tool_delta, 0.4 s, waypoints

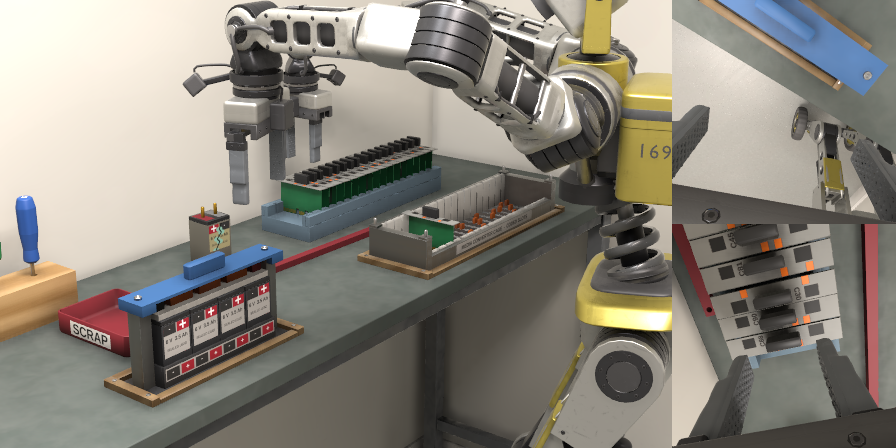R -68 537 2025, 1 100 0, 78 0 -63, 50. L -106 423 1441, 0 100 0, 35 0 94, 110. Base. Camera 687, 0 32 95, 100 1 0

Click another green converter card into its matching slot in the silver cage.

R496498543501499501500 L500500500
